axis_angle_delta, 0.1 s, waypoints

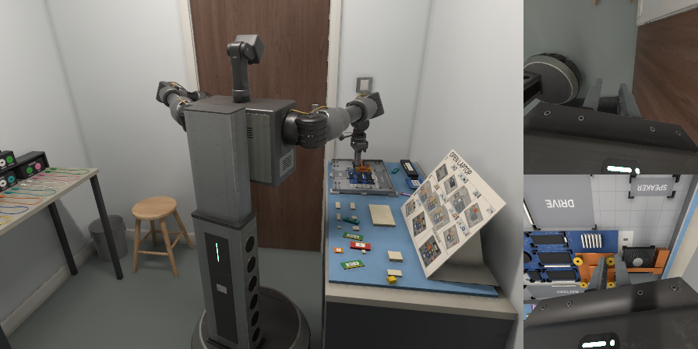R 653 -285 863, 1 -1 -100, 85 53 0, 15. L 490 518 880, 1 -1 -100, 100 6 1, 31. Base. Camera -951 -655 1509, 79 46 -40, 49 -87 -4

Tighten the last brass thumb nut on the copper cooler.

right position: 0.0 0.0 0.1; rotation: 0.00 0.00 -1.00 51.4; gripper: 0.9
left position: 0.0 0.0 0.0; rotation: 0.17 0.23 -0.96 0.2
base: 0.0 0.0 0.1
